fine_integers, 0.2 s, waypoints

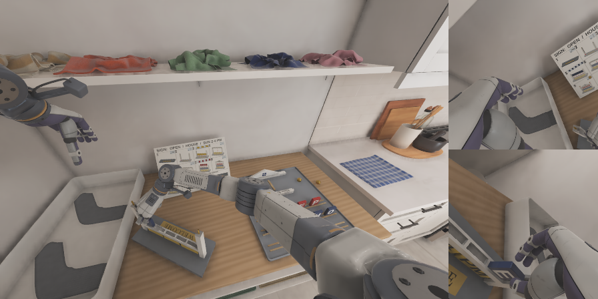R 578 132 155, 31 33 -89, -72 70 1, 24, tips 15 27 124, 24 67 125, 6 66 125, -10 41 64, -22 40 58. L 592 201 510, 0 0 -100, -100 0 0, 96, tips 15 12 123, 21 -106 124, 4 -106 125, -13 -107 122, -28 -104 102. Base. Head -22 35. Camera 132 -31 745, 76 -30 -57, -37 -93 0
57819,13156,15504,-10499,24888,2618,2439,1523,2715,12443,2380,6664,12520,613,6645,12488,-992,4115,6414,-2183,3971,5804,59206,20142,50989,22211,-22191,16,9600,1507,1200,12308,2107,-10565,12424,400,-10619,12530,-1252,-10690,12154,-2812,-10438,10221,0,0,0,-3773,6119

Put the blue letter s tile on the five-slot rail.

56166,8681,16199,-7789,25851,2149,2443,1544,2724,12444,2376,6660,12518,611,6630,12485,-992,4015,6514,-2083,3971,5904,59181,20015,51015,22222,-22197,10,9600,1507,1200,12308,2107,-10565,12424,400,-10619,12530,-1252,-10691,12154,-2812,-10438,10221,1,8,1,-3767,6122
